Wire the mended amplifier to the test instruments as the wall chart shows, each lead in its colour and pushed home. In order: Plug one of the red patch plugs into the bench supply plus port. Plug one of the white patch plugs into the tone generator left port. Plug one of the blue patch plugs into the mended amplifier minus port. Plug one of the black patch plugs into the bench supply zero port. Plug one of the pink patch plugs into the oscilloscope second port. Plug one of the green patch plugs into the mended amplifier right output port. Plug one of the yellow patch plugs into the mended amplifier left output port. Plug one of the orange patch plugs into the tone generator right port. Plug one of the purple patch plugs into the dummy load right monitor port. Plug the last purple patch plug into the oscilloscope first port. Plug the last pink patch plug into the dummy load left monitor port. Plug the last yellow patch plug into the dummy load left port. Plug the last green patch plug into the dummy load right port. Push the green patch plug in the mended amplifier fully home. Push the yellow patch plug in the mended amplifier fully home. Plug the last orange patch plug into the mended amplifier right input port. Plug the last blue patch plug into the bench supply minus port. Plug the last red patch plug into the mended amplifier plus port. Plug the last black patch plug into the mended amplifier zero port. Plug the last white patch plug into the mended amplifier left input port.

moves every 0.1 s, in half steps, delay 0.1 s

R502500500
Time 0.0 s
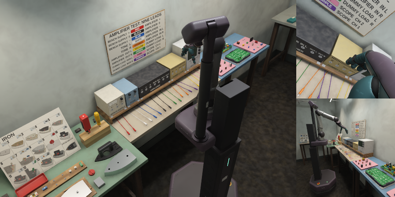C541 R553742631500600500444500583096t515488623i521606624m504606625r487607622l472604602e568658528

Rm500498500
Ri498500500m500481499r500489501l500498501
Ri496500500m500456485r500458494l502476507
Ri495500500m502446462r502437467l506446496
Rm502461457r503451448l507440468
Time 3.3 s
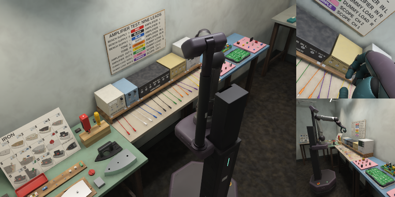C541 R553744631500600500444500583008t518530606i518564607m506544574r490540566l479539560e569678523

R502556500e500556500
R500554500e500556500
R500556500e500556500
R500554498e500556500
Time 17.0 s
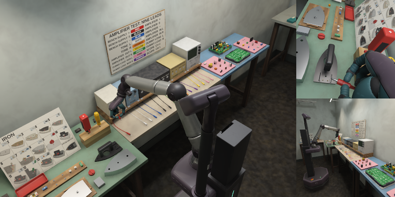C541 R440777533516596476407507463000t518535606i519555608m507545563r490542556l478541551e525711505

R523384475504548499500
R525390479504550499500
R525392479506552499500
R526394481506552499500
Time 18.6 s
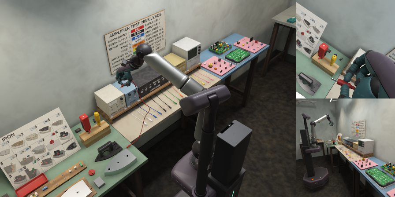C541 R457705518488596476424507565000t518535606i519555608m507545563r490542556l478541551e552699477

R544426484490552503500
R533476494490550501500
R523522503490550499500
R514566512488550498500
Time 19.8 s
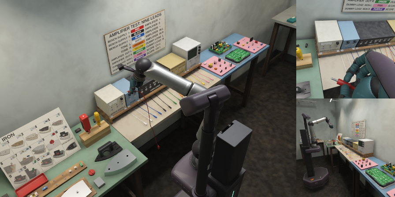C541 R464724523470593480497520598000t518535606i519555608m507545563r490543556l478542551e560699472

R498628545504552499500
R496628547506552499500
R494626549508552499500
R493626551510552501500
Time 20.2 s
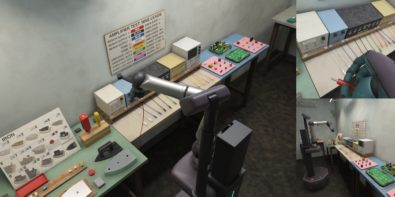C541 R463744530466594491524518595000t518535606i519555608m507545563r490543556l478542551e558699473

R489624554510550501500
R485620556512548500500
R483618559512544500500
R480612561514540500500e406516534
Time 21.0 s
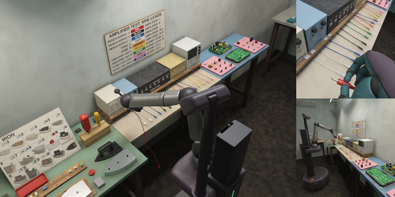C541 R456781549467593518565509575000t518535606i519555608m507545563r490543556l478542551e533702484

R452580563507518505500
R444566550501514506500
R434554533495510509500
R424538504492506513500
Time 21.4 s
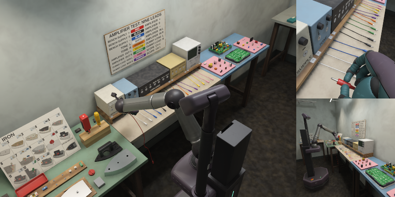C541 R449795559468591525573507568000t518535606i519555608m507545563r490543556l478542551e519709490

R419526482488504516500
R439514478
hold
R489500493497500504500
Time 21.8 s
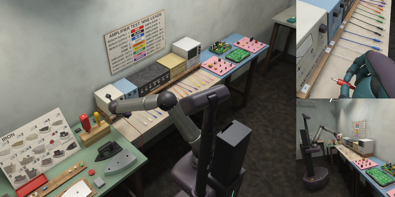C541 R437800558463590521574515565000t518535606i519555608m507545563r490543556l478542551e510714493

hold
hold
R502498500
hold
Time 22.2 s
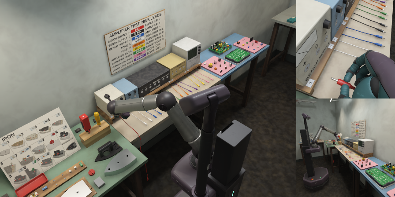C541 R435800557461590520574517565000t518535606i519555608m507545563r490543556l478542551e510715494

hold
R488498518496502497500t501507497i502492494
R474498534491502491500i502491494
R462498549486504488500
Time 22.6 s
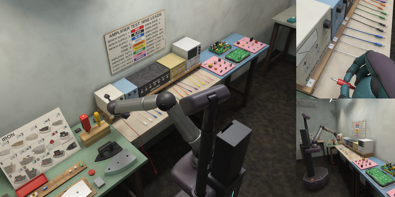C541 R434800558462590520574517565000t518535606i519555608m507545563r490543556l478542551e509715494

R460500552484504488500t500505498i501494496
R471498538t500503499i501496497
R485498522493502495500t500504499i501495497
Rt500503499i501496497
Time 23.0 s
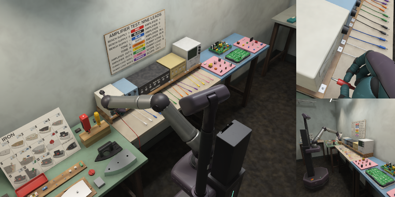C541 R428800565468594513577517562000t518535606i519555608m507545563r490543556l478542551e501724501

Rm500499501l501499501
Rr500500501
hold
hold
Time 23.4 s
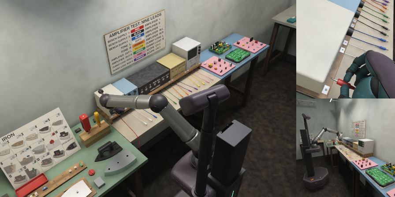C541 R428800566469594513577517562000t518535606i519555608m507545564r490543557l478541552e500725502

R501498506
R497498510
R496498513
R494496513
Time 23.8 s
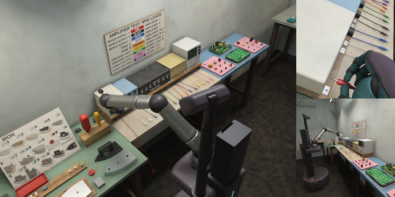C541 R427800567469594513577517562000t518535606i519555608m507544564r490543557l479541552e500725502

hold
hold
hold
Rt502505499i501495497
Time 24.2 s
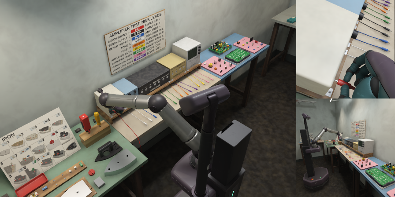C541 R426800568469594513577517562000t517535606i519555608m507544564r490543557l479541552e499726503

Rt502505498i501494496m500501499r499500499l500500499
Rt502506497i501493496
Rt501507496i501492495l500501499
R500498502t502512494i502489493
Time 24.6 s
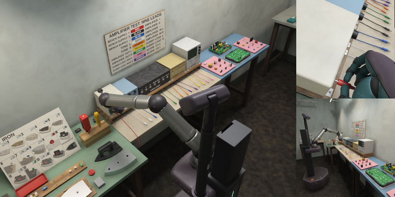C541 R426800568469594513577517562000t517535606i519555608m507545563r490543557l478541551e499726503

R496496502t503517491i504485489m500499501
R493494505t503519489i504483487
R491494509t503520488i504482486m500500499
R487494512
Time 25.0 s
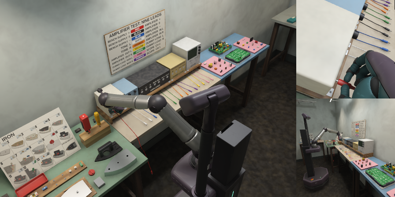C541 R426800568469594513577517562000t517536606i519555608m507544564r489543556l478542551e499727503

R486496514t504519488
R485494512i504481485
R488494514
hold
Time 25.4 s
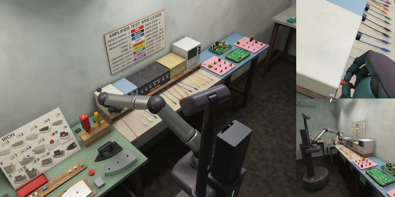C541 R424800569470594512577517561000t515537606i519556608m507545562r489543556l478542551e497729504

R489492509
R487492508
R487494508
R489496507
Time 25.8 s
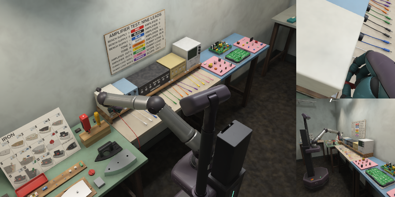C541 R424800570470594512577517561000t515537605i519556609m507545562r489543556l478542551e496730505

R493496507
R495496509
hold
hold
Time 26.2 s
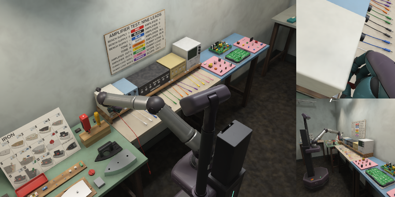C541 R423800570469594513577517561000t515538605i519556609m507545562r489543556l478542551e496730505

hold
R501494504
R504494501
R506494501
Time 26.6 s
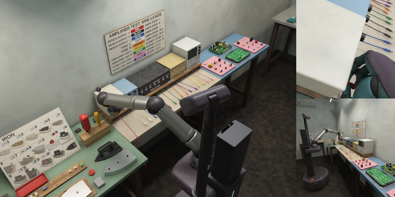C541 R423800571469594513577517561000t515537605i519556609m507545562r489543556l478542551e496730505

Rt504514492i503484490
R504494501t501505497i501494497
Rt500499500i500501500
Rt500497500i500503500
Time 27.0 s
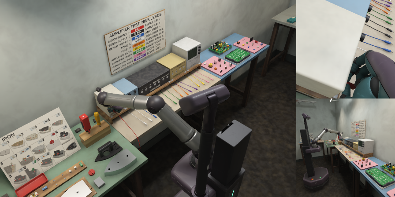C541 R424800571469594513577517562000t516537606i519556609m507545562r489543556l478542551e497729504

Rt500495500i500506500
Rt501493501i499507499m500499505r500500502l501498502
Rt501497500m500498507r500498506l500499503
Ri499502499m500498508r500499505l501498505
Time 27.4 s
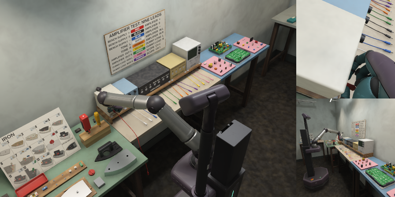C541 R424799571469594513577517562006t516532606i519562608m507545564r490543557l478541552e497729505

R504498498t501500500m499500506r500500502l500499503
R514492486m499501504r500500502e514486498
R525484475m500501503l500500502
R536474463502498500500r500500502
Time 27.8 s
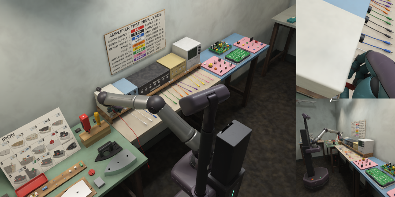C541 R424799570469594513577517562008t517531606i518564608m506543572r490542562l478540556e497729504

R542468454504498498500m500500501r500500502
R547460445507496493500r500500502l501500502
R551456443509494491500
R541464456509496493500r500499501
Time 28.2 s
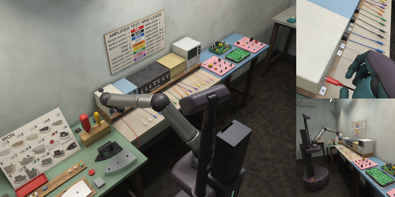C541 R430795564470594514576515563008t517531606i518564608m506544574r490541564l478540558e503722500

R525478473
Rr500499501
hold
hold
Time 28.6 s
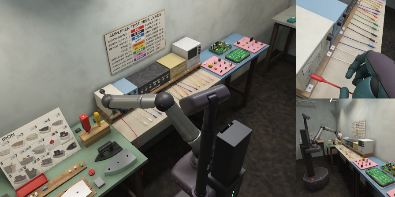C541 R435791559472595517576510565008t517531606i518564608m506544574r490540566l479540559e507717495

hold
hold
hold
R488502518496498502500
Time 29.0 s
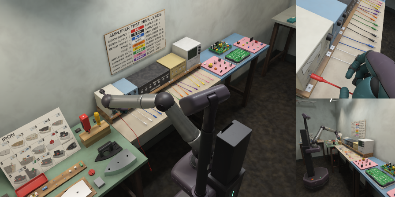C541 R435791559473595517576510565008t517531606i518564608m506544574r490540566l479540559e507717495

R474508534493498505500
R466514545491498507500
R467518543491498507500
R474518534
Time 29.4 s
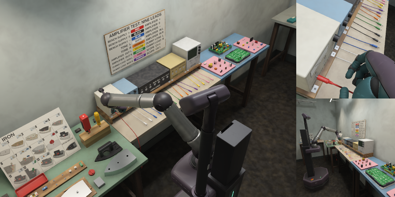C541 R431792562471595514575513565008t517531606i518564608m506544574r490540566l479540559e505719498

R481520525497498504500
R486524518
R492526513
R493528511
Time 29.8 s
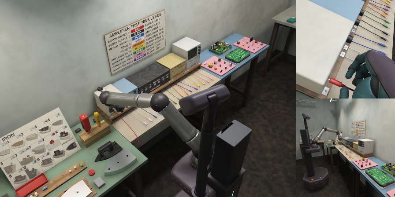C541 R427795567469594512574517565008t517531606i518564608m506544574r490540566l479540559e502724502

R495526509
R497518506
hold
hold
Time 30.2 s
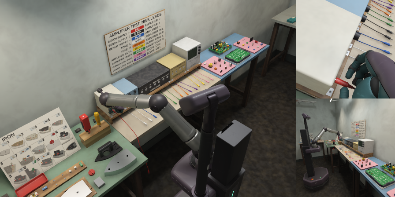C541 R426800568469594511574517565008t517531606i518564608m506544574r490540566l479540559e500726503

hold
Rt500505500i500495500
hold
Ri500495500
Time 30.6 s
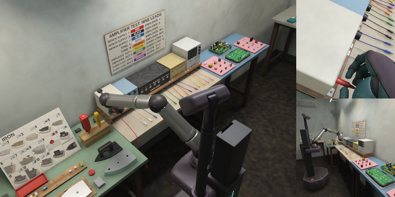C541 R426800569468594512574517565007t517532606i518563608m506544574r490540566l479540559e500726503

Ri501495500
Ri501495500
Rt501497500i501495500
Rt501499499i500499499
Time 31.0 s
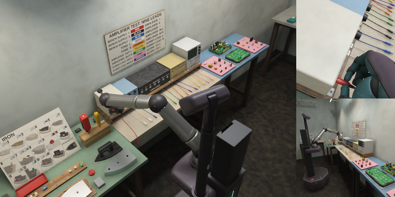C541 R426800568468594512574517565000t517535606i519557608m506543574r490540566l479540559e500726503

Rt501503498i500498498m500500498r500500498l500500499
Rt501506497i501496496m500500497r500500497l500500497
Ri501496497m500500497
Rt500505498i501494497m500500497r500500497l501501498
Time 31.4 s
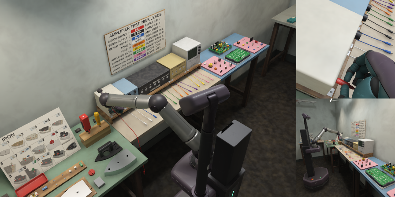C541 R426800568468594512574517565000t518535605i519556607m506544572r490540564l478540558e500726503

Rt500504499i501495498m500500497r500500497l501501498
Rt499502500i500497499m500500497l501501498
Rt500501500m500500497r500500497l500500498
Rr500501498l500500498
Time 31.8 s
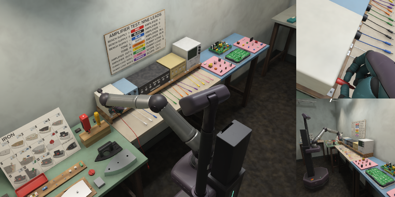C541 R426800569468594512574517565000t518535606i519556608m506544568r490540561l479541555e500726503

Rl500500499
hold
Rt500503499i501496498l500500501
R502496500t500506497i501494496r500501500
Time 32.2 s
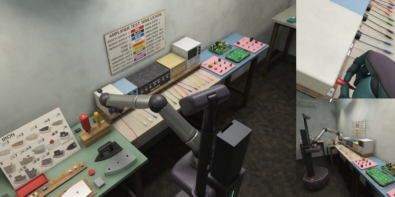C541 R426800568468594512574517565000t518535606i519556608m506544566r490541559l478541553e500726503

R500496500t501509496i502491495m500501499r500501499l500500499
R496496502m500501498r500501498l500501498
R493496505m500501497r500501498
R487496510t501511495i501488493r500501498l500501498
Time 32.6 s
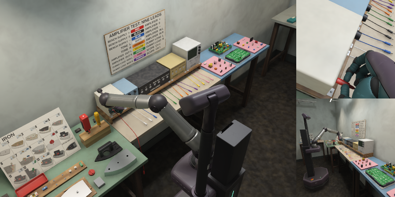C541 R426800568469594511574517565000t518536606i519556608m506545565r490542558l478541553e500726503

R485496512t502512493i502486491
R487496512t503514492i501483488
R491494509t504515491i500481486
R491494505t505517490i504480486
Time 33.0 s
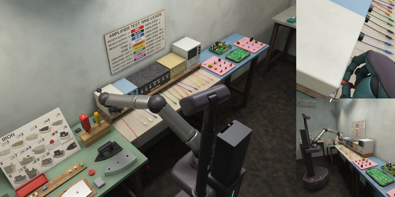C541 R424800570469594511574517565000t516537605i519556609m506545563r490543556l478542551e498728504

R491494505t505518489i504480485
R489496506
Ri505480485m500500499
R491498507
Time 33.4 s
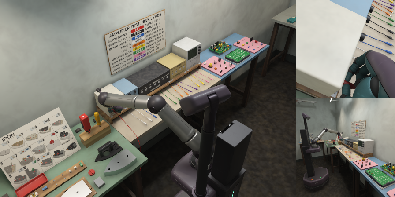C541 R424800570469594512575517565000t516537605i519556609m506545563r490543556l478542551e498729504

R495498507
R495498507
hold
hold
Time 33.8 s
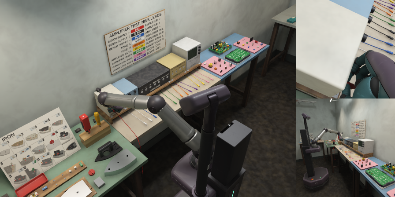C541 R423800571469594512574517565000t516537605i518556609m506545562r490543556l478542551e497729505

hold
R498496502
R498494502
R494494503
